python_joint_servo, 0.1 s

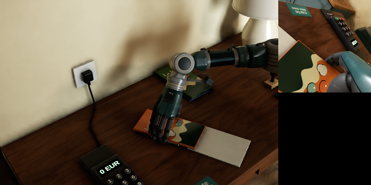R joints 78 45 -75 64 109 -69 -60, 655 -212 917, 6 -2 -100, 30 95 0, 96, tips 15 -17 121, 21 105 124, 4 104 124, -12 116 117, -28 113 96. Torso joints 651. Camera 579 653 1758, 15 -77 -62, -99 -15 -6
arm.servo_j([1.364, 0.781, -1.301, 1.122, 1.894, -1.201, -1.053])
arm.gripper.move(0.096)
arm.move_thumb(0.015, -0.017, 0.121)
arm.move_index(0.021, 0.105, 0.124)
arm.move_middle(0.004, 0.104, 0.124)
arm.move_ring(-0.012, 0.116, 0.117)
arm.move_little(-0.028, 0.113, 0.096)
torso.move(0.651)

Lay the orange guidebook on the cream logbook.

arm.servo_j([1.373, 0.781, -1.298, 1.126, 1.893, -1.208, -1.044])
arm.gripper.move(0.092)
arm.move_thumb(0.016, -0.007, 0.125)
arm.move_index(0.021, 0.099, 0.125)
arm.move_middle(0.004, 0.098, 0.124)
arm.move_ring(-0.013, 0.116, 0.116)
